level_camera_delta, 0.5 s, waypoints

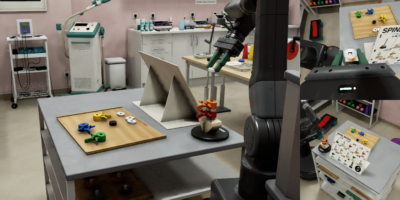R 239 253 1277, -59 77 -26, -40 0 92, 43. Base. Camera 528, 0 29 96, 100 0 0

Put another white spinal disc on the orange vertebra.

R501509501500501500490 B500500500
